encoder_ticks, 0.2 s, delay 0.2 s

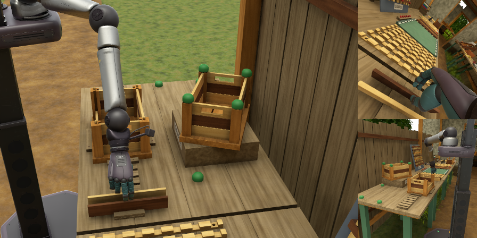R joints 55 101 -38 53 38 7 27, 197 -635 86, -1 -1 -100, -25 -97 1, 21, tips 15 29 124, 24 65 125, 7 65 125, -10 41 66, -22 40 59. Torso joints 996. Base. Camera -93 -1647 977, 36 78 -51, 91 -42 1
2672,3194,1610,2648,2478,2124,2360,21,15,29,124,24,65,125,7,65,125,-10,41,66,-22,40,59,996,0,0,2048

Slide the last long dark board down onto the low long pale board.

2681,3199,1620,2637,2474,2116,2353,21,15,29,124,24,65,125,7,65,125,-10,41,67,-22,40,59,996,0,0,2048
